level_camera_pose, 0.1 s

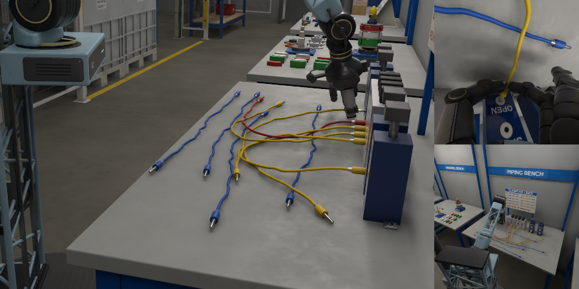R 400 420 1532, 29 92 26, 1 -27 96, 6, tips 0 -16 158, 30 98 175, 0 13 159, -30 99 175. Base. Camera 1293, 1 33 94, 100 -4 0
R600605633529592526501473596006t500500500i500500500m500500500r500500500 B500500500

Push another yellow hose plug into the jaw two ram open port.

R605604632530592526501473596000t500517489i500499500m500472482r500495502
